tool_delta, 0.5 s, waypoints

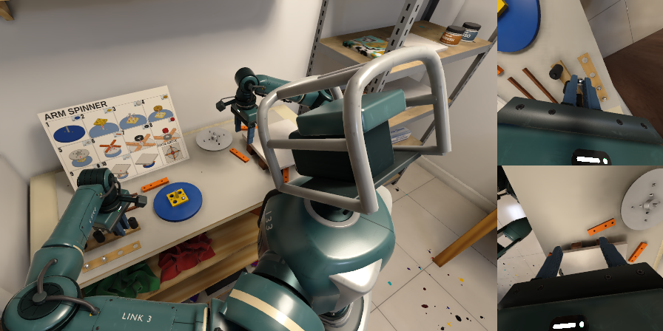R 13 583 736, 0 100 0, -55 0 84, 70. L -331 679 395, 0 100 0, -19 0 -98, 12. Base. Camera 771, 4 71 70, 100 -5 0

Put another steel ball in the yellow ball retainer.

R500500500 L550351499500500500495 B500500500
